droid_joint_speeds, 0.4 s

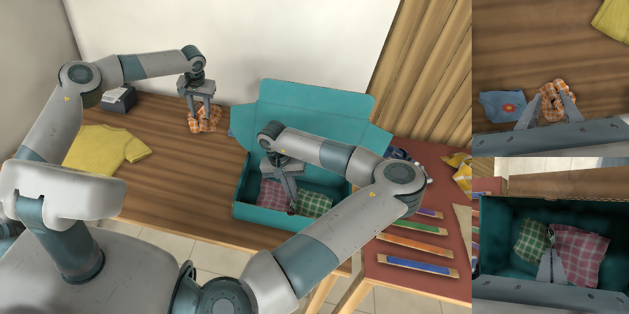R joints 109 47 -111 115 -91 98 -115, 547 -345 31, 1 -37 -93, 0 93 -37, 2. L joints 110 8 -114 58 109 -75 46, 799 53 103, 22 1 -98, 0 100 1, 47. Torso joints 531. Base. Camera -125 -287 840, 70 15 -70, 24 -97 3

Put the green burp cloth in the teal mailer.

[0.00, 0.00, 0.00, 0.00, 0.01, 0.00, 0.00, 0.82, 0.00, 0.00, 0.00, 0.00, 0.00, 0.00, 0.00, 0.63, 0.000, 0.000, 0.000, 0.000]
